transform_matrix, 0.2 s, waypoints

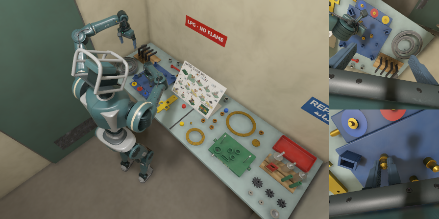R 521 73 919, 0 0 -100, 41 91 0, 15. L 503 221 1285, 0 0 -100, 0 100 0, 110. Base. Camera -346 -629 2153, 47 30 -83, 52 -85 -2
right matrix: -0.912 0.409 -0.004 0.521 0.409 0.912 -0.002 0.073 0.003 -0.004 -1.000 0.919; gripper: 0.015
left matrix: -1.000 -0.001 0.001 0.503 -0.001 1.000 0.000 0.221 -0.001 0.000 -1.000 1.285; gripper: 0.110
base: 0.000 0.000 0.000

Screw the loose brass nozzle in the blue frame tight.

right matrix: -0.600 0.800 -0.001 0.521 0.800 0.600 -0.002 0.072 -0.001 -0.002 -1.000 0.919; gripper: 0.010
left matrix: -1.000 0.000 0.001 0.503 0.000 1.000 0.000 0.221 -0.001 0.000 -1.000 1.286
